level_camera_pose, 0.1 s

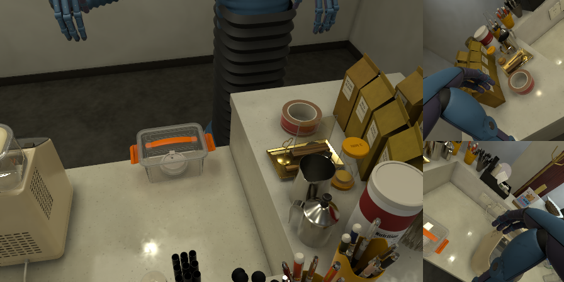R -323 416 841, 6 100 2, 14 1 -99, 116, tips 15 -27 139, 23 111 142, 6 111 142, -11 112 137. L 262 442 926, -5 100 1, -28 -2 96, 116, tips 15 27 139, 23 -111 142, 6 -111 142, -11 -112 137. Camera 917, 0 71 71, 100 0 0
R419604460506600502514501401116t500500500i500500500m500500500r500500500 L565610481495600501472498596116t500500500i500500500m500500500r500500500

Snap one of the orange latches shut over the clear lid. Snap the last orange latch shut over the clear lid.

R421610463513599502508501400116 L560616485491600502464495593116
